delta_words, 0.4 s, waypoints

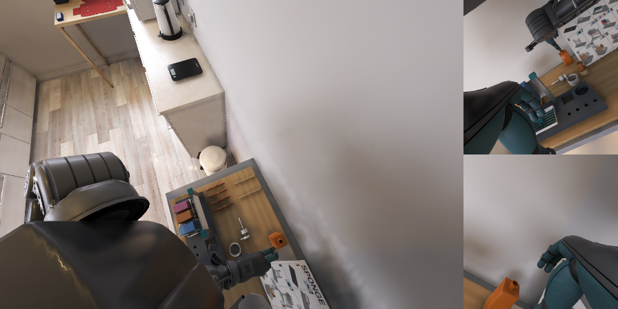R 115 676 -118, 49 87 5, 84 -49 23, 68, tips 15 5 124, 23 88 125, 6 89 126, -10 41 66. L -324 657 -175, 10 99 10, -85 14 -52, 52, tips 15 -13 125, 23 -80 126, 7 -80 125, -10 -40 66. Base. Camera 887, 0 92 39, 100 0 0

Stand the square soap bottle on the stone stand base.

R away 1 tipaway 0 open 1t500500500i500500500m500500500r500500500 L away 1 open 1m500501500r500500500 B492478587
